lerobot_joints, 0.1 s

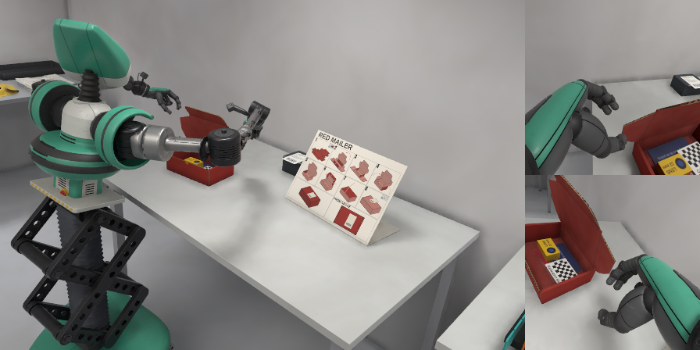R joints 107 68 -94 95 115 -54 -13, 554 -238 203, -6 25 -97, 79 60 10, 40, tips 15 19 124, 24 74 125, 6 74 125, -10 40 66, -21 39 59. L joints 79 74 -66 111 81 -34 52, 582 201 234, 21 -63 -75, -97 -6 -22, 40, tips 15 -20 124, 24 -74 125, 6 -75 125, -10 -40 66, -22 -39 60. Torso joints 222. Base. Camera -749 -1347 858, 72 55 -42, 63 -77 6
{"right_j1.pos": 107.1, "right_j2.pos": 68.3, "right_j3.pos": -94.0, "right_j4.pos": 95.2, "right_j5.pos": 115.4, "right_j6.pos": -54.0, "right_j7.pos": -12.8, "right_grip.pos": 42, "right_thumb_x.pos": 15.2, "right_thumb_y.pos": 19.2, "right_thumb_z.pos": 124.1, "right_index_x.pos": 23.7, "right_index_y.pos": 74.5, "right_index_z.pos": 125.1, "right_middle_x.pos": 6.3, "right_middle_y.pos": 74.4, "right_middle_z.pos": 125.1, "right_ring_x.pos": -9.7, "right_ring_y.pos": 40.0, "right_ring_z.pos": 66.1, "right_little_x.pos": -21.5, "right_little_y.pos": 38.8, "right_little_z.pos": 59.5, "left_j1.pos": 79.0, "left_j2.pos": 73.8, "left_j3.pos": -66.2, "left_j4.pos": 110.6, "left_j5.pos": 81.0, "left_j6.pos": -34.3, "left_j7.pos": 51.6, "left_grip.pos": 42, "left_thumb_x.pos": 15.3, "left_thumb_y.pos": -19.6, "left_thumb_z.pos": 124.0, "left_index_x.pos": 23.7, "left_index_y.pos": -74.3, "left_index_z.pos": 125.1, "left_middle_x.pos": 6.5, "left_middle_y.pos": -74.7, "left_middle_z.pos": 125.0, "left_ring_x.pos": -9.9, "left_ring_y.pos": -40.3, "left_ring_z.pos": 66.2, "left_little_x.pos": -21.6, "left_little_y.pos": -38.6, "left_little_z.pos": 60.0, "t1.pos": 221.9, "forward.pos": 0.0, "left.pos": 0.0, "turn_left.pos": 0.0}

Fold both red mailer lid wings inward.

{"right_j1.pos": 106.9, "right_j2.pos": 69.0, "right_j3.pos": -93.3, "right_j4.pos": 93.6, "right_j5.pos": 117.1, "right_j6.pos": -52.6, "right_j7.pos": -6.2, "right_grip.pos": 42, "right_thumb_x.pos": 15.3, "right_thumb_y.pos": 19.3, "right_thumb_z.pos": 124.1, "right_index_x.pos": 24.3, "right_index_y.pos": 73.9, "right_index_z.pos": 125.1, "right_middle_x.pos": 6.3, "right_middle_y.pos": 74.4, "right_middle_z.pos": 125.1, "right_ring_x.pos": -9.8, "right_ring_y.pos": 40.0, "right_ring_z.pos": 65.9, "right_little_x.pos": -21.4, "right_little_y.pos": 39.3, "right_little_z.pos": 59.3, "left_j1.pos": 79.0, "left_j2.pos": 73.8, "left_j3.pos": -66.2, "left_j4.pos": 110.6, "left_j5.pos": 81.0, "left_j6.pos": -34.4, "left_j7.pos": 51.6, "left_grip.pos": 42, "left_thumb_x.pos": 15.4, "left_thumb_y.pos": -19.5, "left_thumb_z.pos": 124.0, "left_index_x.pos": 23.6, "left_index_y.pos": -74.5, "left_index_z.pos": 125.1, "left_middle_x.pos": 6.4, "left_middle_y.pos": -74.7, "left_middle_z.pos": 125.0, "left_ring_x.pos": -9.9, "left_ring_y.pos": -39.6, "left_ring_z.pos": 66.1, "left_little_x.pos": -21.4, "left_little_y.pos": -38.6, "left_little_z.pos": 60.1, "t1.pos": 221.9, "forward.pos": 0.0, "left.pos": 0.0, "turn_left.pos": 0.0}
